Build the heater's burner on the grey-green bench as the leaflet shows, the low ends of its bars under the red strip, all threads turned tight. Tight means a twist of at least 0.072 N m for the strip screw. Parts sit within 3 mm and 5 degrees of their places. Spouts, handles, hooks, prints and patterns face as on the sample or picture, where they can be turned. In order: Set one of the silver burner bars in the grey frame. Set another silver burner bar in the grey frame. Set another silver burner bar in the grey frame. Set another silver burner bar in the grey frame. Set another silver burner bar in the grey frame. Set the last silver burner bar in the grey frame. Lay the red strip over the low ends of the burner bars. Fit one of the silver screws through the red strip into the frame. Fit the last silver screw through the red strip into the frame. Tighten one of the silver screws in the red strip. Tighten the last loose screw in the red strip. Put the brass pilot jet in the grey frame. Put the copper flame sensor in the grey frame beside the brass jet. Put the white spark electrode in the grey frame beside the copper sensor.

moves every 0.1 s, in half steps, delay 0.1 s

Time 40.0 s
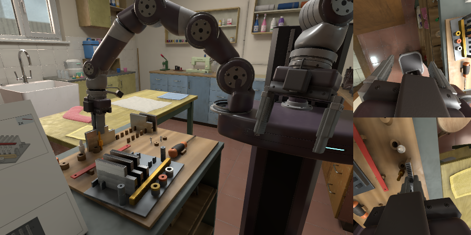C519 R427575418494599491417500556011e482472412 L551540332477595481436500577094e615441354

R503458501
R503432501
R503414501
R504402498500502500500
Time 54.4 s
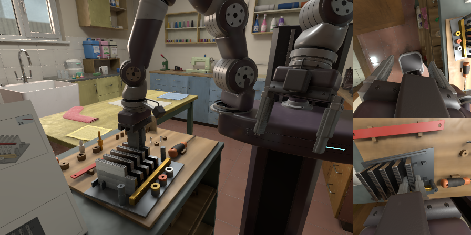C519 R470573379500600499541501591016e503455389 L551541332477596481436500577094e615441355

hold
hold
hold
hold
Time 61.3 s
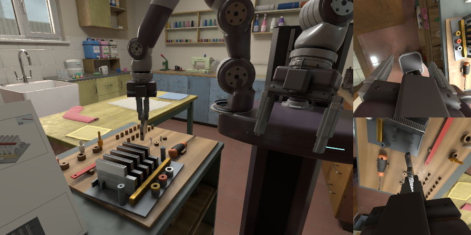C519 R470559410499600500401499489011e515447405 L551540332477595481436500577094e616441355

R506500444500430500500
R505500442498430501500
R507500441498428501500
R507500441500430500500
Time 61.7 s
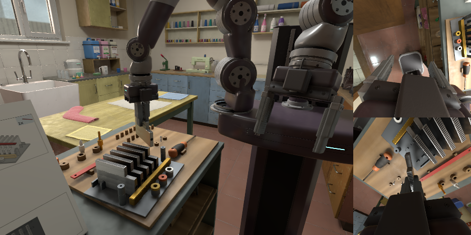C519 R472559397499600500424499435011e516447399 L551540332477595481436500577094e615441355

R506506444500432500500
R504514449500440500500
R504526467497460499500
R504532485497482499500
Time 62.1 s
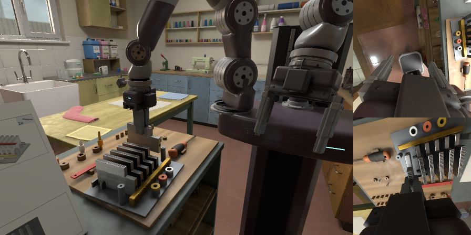C519 R473563386499600500457500410011e513448394 L551540332477595481436500577094e615441355

R503522496
hold
hold
hold
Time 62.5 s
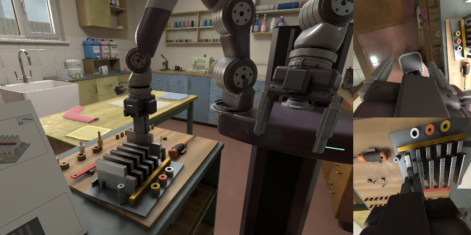C519 R473566386499600499459499409011e511450394 L551540332477596481436500577094e615441355

hold
hold
R504500498
R505502497
R505508497
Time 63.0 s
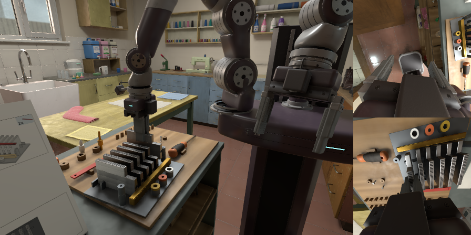C519 R473566386499600499458499409011e511450393 L551540332477596481436500577094e615441355

R504512498500498500500
R502518499
R502522499500500500500
R502524499
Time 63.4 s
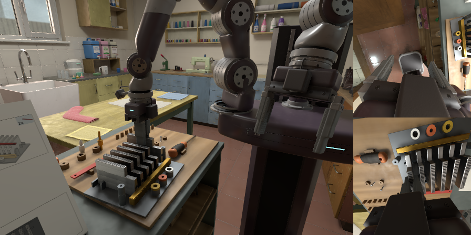C519 R473570386500600499459499409011e508452393 L551540332477595481436500577094e615441355

R502522499
R502512499
hold
hold
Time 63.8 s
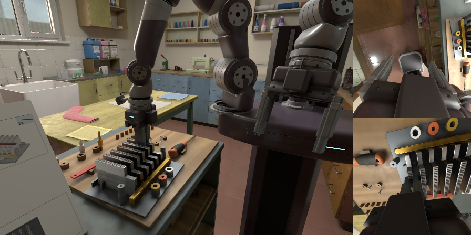C519 R473573386500600499459499409011e505454392 L551540332477595481436500577094e615441355

R504500500500500500510
R504500500500500500505
hold
R502498499
hold
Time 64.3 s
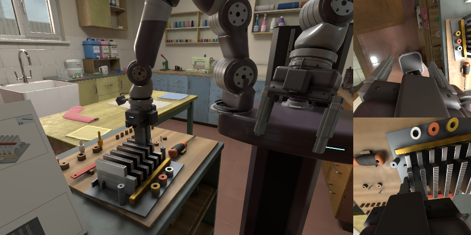C519 R473574386500600499459499409016e505454392 L551540332477596481436500577094e615441355

hold
R502476499
R500454500500502500500
R492430497500512500500
R479420493500524500514
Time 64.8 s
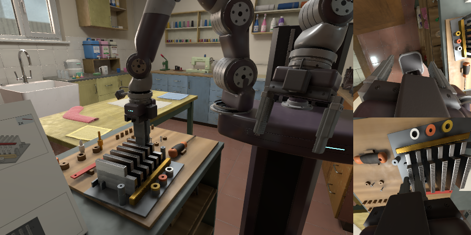C519 R473565385500600499456499410016e511450393 L551541332477596481436500577094e615441355

R458444482500546500500
R441480475500564500500
R431506471500574500500
R429516472500574500500
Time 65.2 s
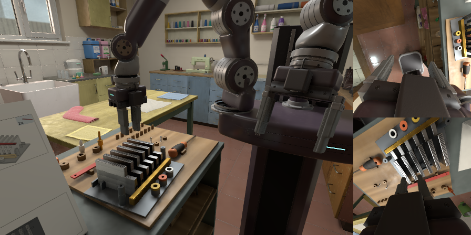C519 R462559381500600499423499436030e508450392 L551540332477595481436500577094e616441355

R432518473500574500500
R433516472501574502500
R435516471501574502500
R433516472499574503500
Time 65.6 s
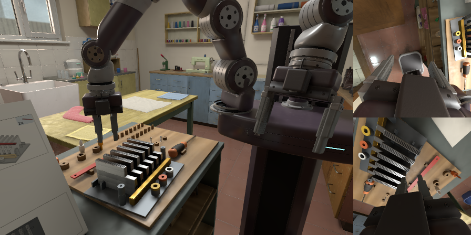C519 R447563375501600500401501485030e497458387 L551540332477595481436500577094e616441355

R433518472499574503500
R434522474499574503500
R442540477501566502500
R453558480501552502500
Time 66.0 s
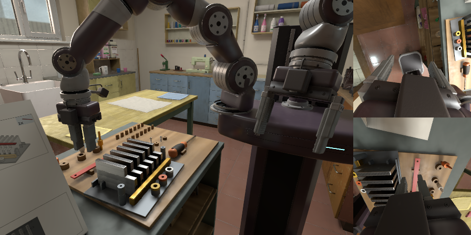C519 R434569369501600500407501537030e486468384 L551540332477595481436500577094e616441355

R472558487499532503500
R490548494
R500526500
R503506501499500503500
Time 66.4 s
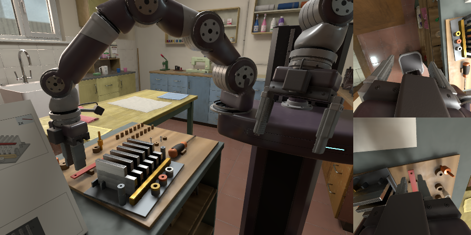C519 R430579367501600500413501550030e481475382 L551541332477596481436500577094e616441355

hold
hold
hold
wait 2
R504498503
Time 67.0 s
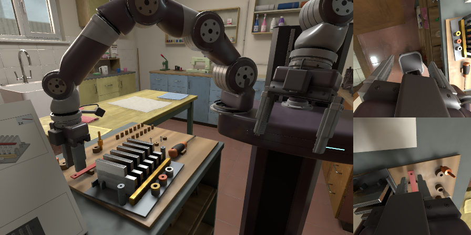C519 R430579367500600499413500550030e481476382 L551541332477596481436500577094e616441355

hold
hold
hold
R503512501
R504528500499500498500
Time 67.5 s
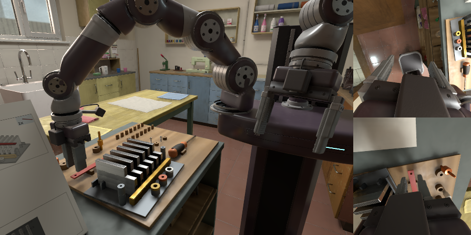C519 R430579367500600499413500550030e481476382 L551541332477596481436500577094e616441355

R504534500
R502530499
R502518499
hold
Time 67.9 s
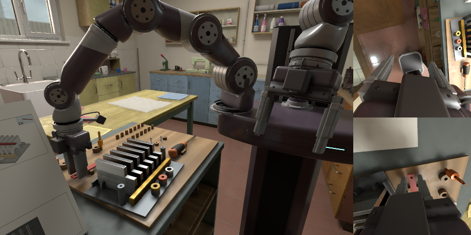C519 R430586367501600499413501550030e478481381 L551541332477596481436500577094e616441355

hold
R503496501500500500470
hold
R503498501
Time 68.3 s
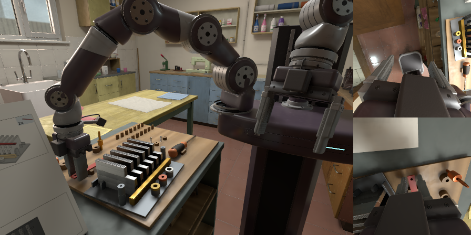C519 R430586367501600499413501550018e478481381 L551541332477596481436500577094e616441355

hold
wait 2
R503478501
R503456501
R504430500
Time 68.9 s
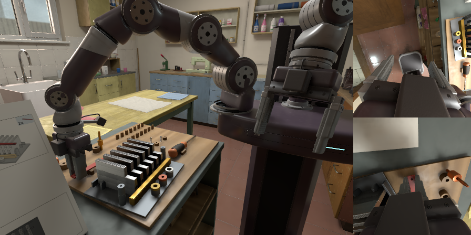C519 R430584367501600499413501550018e480478382 L551541332477596481436500577094e616441355

R513412496
R528406484500498500500
R545412474500496500500
R564428463502496499500
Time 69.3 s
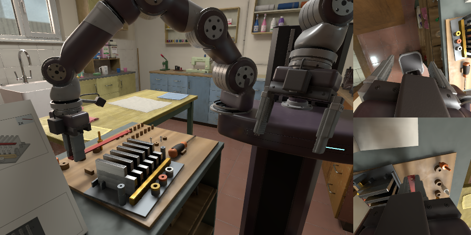C519 R434567365500600499413500549018e489466382 L551541332477596481436500577094e616441355

R578444454501494497500
R584454449499494498500
R585460446499494498500
R588466447501492497500
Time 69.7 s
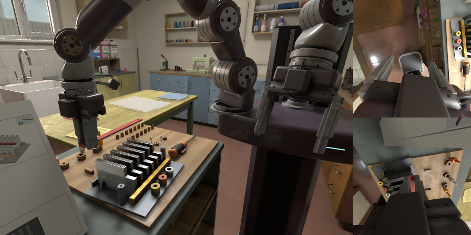C519 R449555355500600499411500546018e502456379 L551541332477596481436500577094e615441355

R588476447501492497500
R576512455499494498500
R559550465499496498500
R534576479
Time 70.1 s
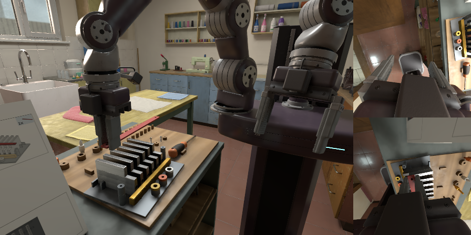C519 R464553346500600499409501542018e510453377 L551540332477596481436500577094e615441355

R514580491
R504566498
R503546501e473520482 Le500502500
R503522501
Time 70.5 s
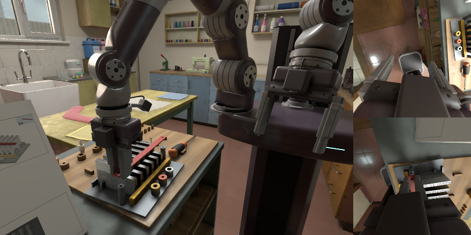C519 R468570343501600499409501541018e504460370 L551541332477596481436500577094e616441355

hold
hold
hold
R503498501
hold
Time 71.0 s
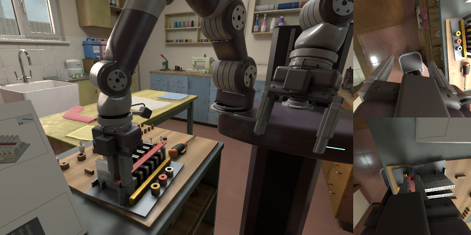C519 R468572343501600499409501541018e503460369 L551541332477596481436500577094e616441355

hold
R505500502502498499500
R505502502
R505506502
R504508500
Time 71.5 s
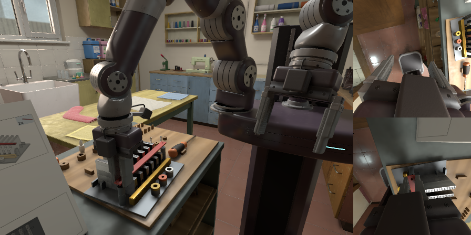C519 R469573343501600500408501540018e503461369 L551541332477596481436500577094e616441355

R503510501
R503510501
hold
hold
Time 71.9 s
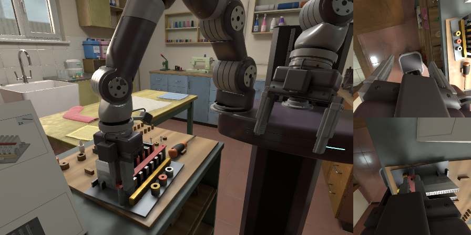C519 R469575343501600500408501540018e502462368 L551540332477596481436500577094e616441355

hold
hold
R503500501500500500512
hold
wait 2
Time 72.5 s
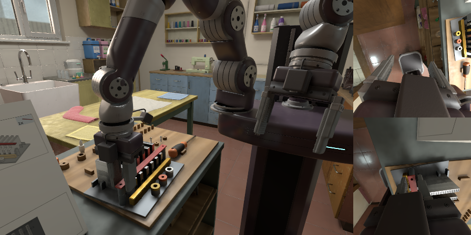C519 R469576343501600500408501540030e502462368 L551541332477596481436500577094e616441355

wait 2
R502478499
R501456502
R502430504
R503414507500500500491
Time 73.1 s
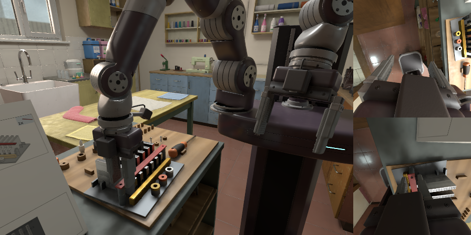C519 R469571343501600500408501540030e504460369 L551541332477596481436500577094e616441355

R506410526
R506422550502502499500
R508456576
R510492595500504500500
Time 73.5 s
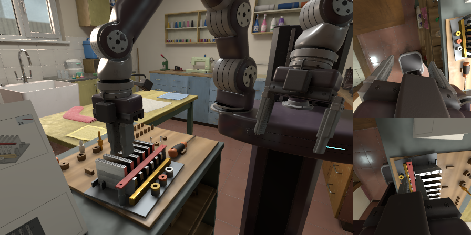C519 R469554348501600499409501541021e512450378 L551541332477596481436500577094e616441355

R512516603500504500500
R514526602502504499500
R513530600502504499500
R511530601
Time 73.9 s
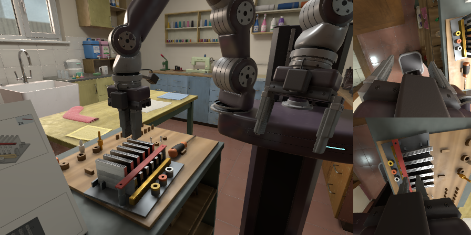C519 R471556371501600499410502543021e514447390 L551540332477596481436500577094e616441355

R512528603503504501500
R514528602503504501500
R513530600503504501500
R513530600
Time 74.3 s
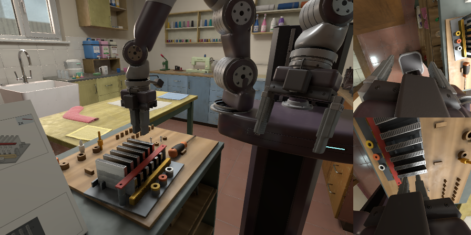C519 R472563393501600498411501546021e511449398 L551540332477596481436500577094e616441355

R513530600502504499500
R511530601
R511532597503504501500
R509534584
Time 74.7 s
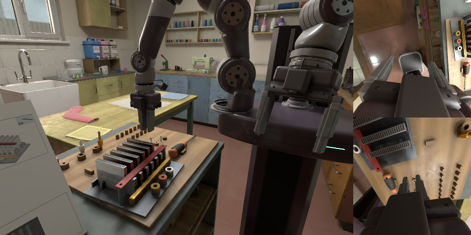C519 R474570414501600498412502548021e507452409 L551540332477596481436500577094e616441355

R508536554503502501500
R508536525
R503522507
R501506502
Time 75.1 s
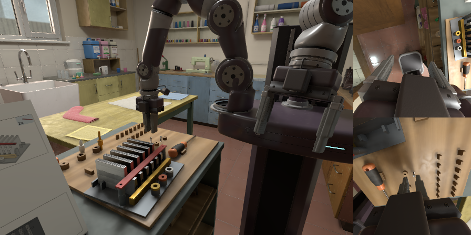C519 R475577424500600499413501549021e503457415 L551540332477595481436500577094e616441355

hold
hold
hold
R499512503
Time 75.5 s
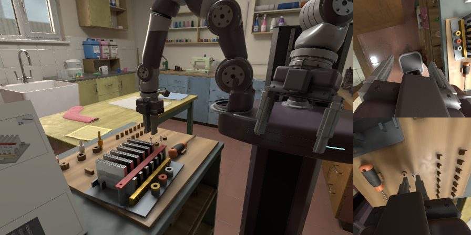C519 R475577425500600499413500549021e503457415 L551540332477595481436500577094e616441355

R498524505501502502500
R497528504
R498526501
R502516499
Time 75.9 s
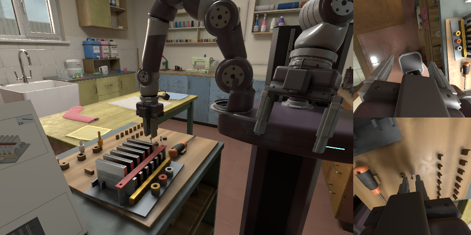C519 R474582425500600500413500550021e498461416 L551540332477595481436500577094e616441355

hold
hold
R502496499498500501500
R500498500498500501480
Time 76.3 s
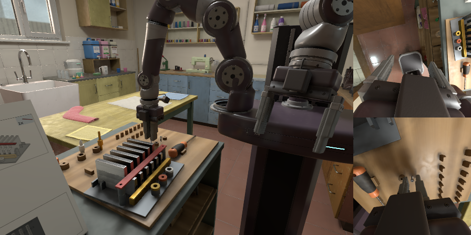C519 R474584425500600500413500550021e498461417 L551540332477595481436500577094e616441355

R500498500500500500500
hold
hold
hold
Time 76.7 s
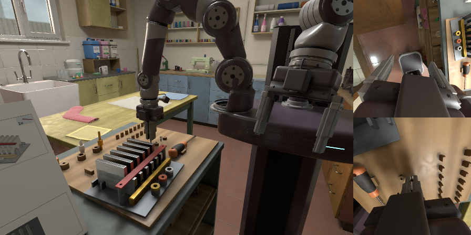C519 R474584426500600499414500550008e498461417 L551540332477595481436500577094e616441355

hold
hold
hold
R501500497
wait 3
R502478499
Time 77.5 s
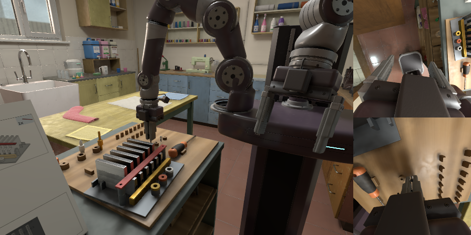C519 R474584425500600499414500550008e498461417 L551540332477595481436500577094e616441355

R503456496
R511436481500502500500
R518428463500504500500
R526440434500508500500
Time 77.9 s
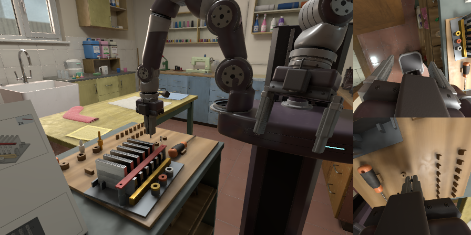C519 R475574423499600500414499551008e507453412 L551540332477595481436500577094e616441355

R534458413499512498500
R537468402497514499500
R539472401497512499500
R538478404497512499500
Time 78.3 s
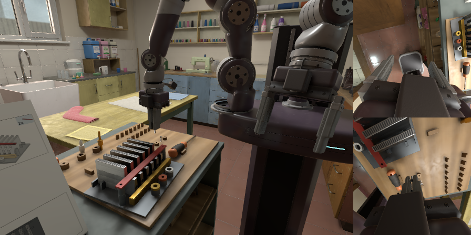C519 R482565405499600500419499558008e518446401 L551540332477596481436500577094e616441355

R535486412497512499500
R524508440
R512526470496504500500
R504524489
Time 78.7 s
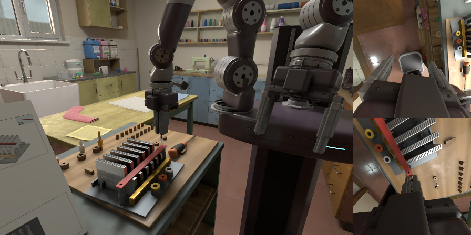C519 R488565390499600500422500563008e520446396 L551540332477595481436500577094e616441355

hold
hold
hold
hold
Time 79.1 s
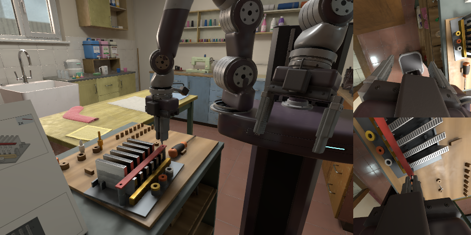C519 R488567389499600498423500564008e519447395 L551540332477595481436500577094e616441355

hold
R502498499
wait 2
R504500498502500499500
R504502498503498496500
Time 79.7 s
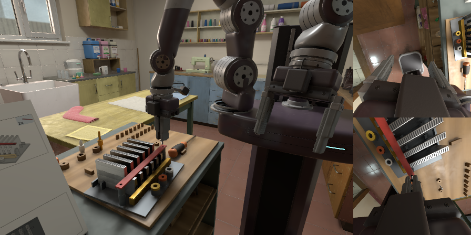C519 R488567389499600499423500564008e519447395 L551540332477595481436500577094e616441355

R502506499
R502506499500500500500
R502508499
R503506501
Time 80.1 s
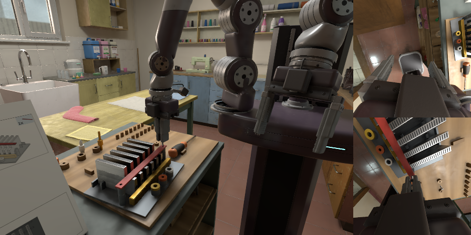C519 R488568389500600500423501563008e517448394 L551540332477596481436500577094e616441355

R503506501
R502506499
hold
R502500499
